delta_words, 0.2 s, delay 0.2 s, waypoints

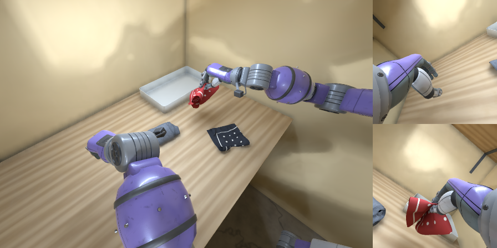R 75 386 585, -42 84 34, -65 -54 54, 0, tips 14 39 125, 21 51 126, 3 49 126, -13 47 121. L -208 422 273, -21 97 14, 81 25 -52, 35, tips 15 -22 124, 21 -72 125, 4 -72 125, -12 -72 121. Base. Camera 596, 1 72 69, 100 -2 0

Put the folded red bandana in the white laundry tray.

R left 1 away 6 tipaway 0t502516495i499490496m500495497r500501500 L right 0 tipaway 0 open 1t500500500m500501500r500500500 B500500500
